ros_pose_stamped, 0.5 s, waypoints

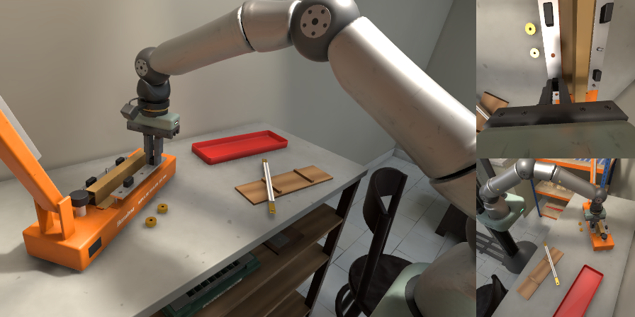R 690 138 107, 0 0 -100, 85 52 0, 11. Base. Camera 107 484 465, 59 -67 -45, -70 -71 13
pose: {position: {x: 0.6896, y: 0.1381, z: 0.1072}, orientation: {x: 0.488, y: 0.873, z: 0.000, w: 0.000}}
gripper: {position: 0.0110}
base: {forward: 0.0000, left: 0.0000, turn_left: 0.000}

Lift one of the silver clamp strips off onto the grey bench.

pose: {position: {x: 0.6109, y: 0.0901, z: 0.0538}, orientation: {x: 0.488, y: 0.873, z: 0.000, w: -0.001}}
gripper: {position: 0.0001}
base: {forward: -0.0002, left: 0.0000, turn_left: 0.000}
